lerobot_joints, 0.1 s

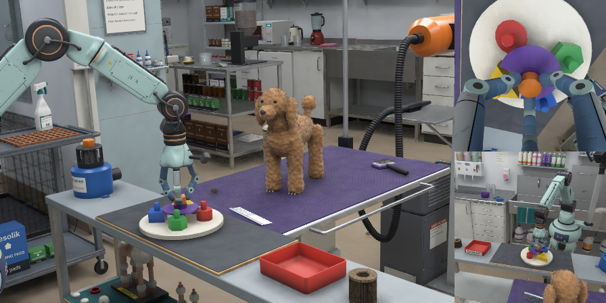R joints 7 33 89 1 50 164, 537 -69 93, 1 0 -100, -99 -13 -1, 28, tips 0 -22 146, 19 11 146, -19 10 147. Torso joints 285. Base. Camera 40 -1560 597, 39 89 -24, 91 -41 -5
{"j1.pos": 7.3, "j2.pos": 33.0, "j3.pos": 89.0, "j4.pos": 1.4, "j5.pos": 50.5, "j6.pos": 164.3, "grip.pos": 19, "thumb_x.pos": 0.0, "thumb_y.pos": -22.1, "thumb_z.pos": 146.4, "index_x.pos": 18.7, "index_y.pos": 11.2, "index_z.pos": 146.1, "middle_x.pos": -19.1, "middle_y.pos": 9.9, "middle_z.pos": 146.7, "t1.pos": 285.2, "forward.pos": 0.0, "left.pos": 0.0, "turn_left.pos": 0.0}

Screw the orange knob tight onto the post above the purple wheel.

{"j1.pos": 7.3, "j2.pos": 33.0, "j3.pos": 89.0, "j4.pos": 1.5, "j5.pos": 50.5, "j6.pos": 146.5, "grip.pos": 24, "thumb_x.pos": 0.0, "thumb_y.pos": -26.1, "thumb_z.pos": 146.4, "index_x.pos": 22.3, "index_y.pos": 12.6, "index_z.pos": 146.1, "middle_x.pos": -22.6, "middle_y.pos": 12.5, "middle_z.pos": 146.7, "t1.pos": 285.2, "forward.pos": -0.1, "left.pos": 0.2, "turn_left.pos": 0.0}
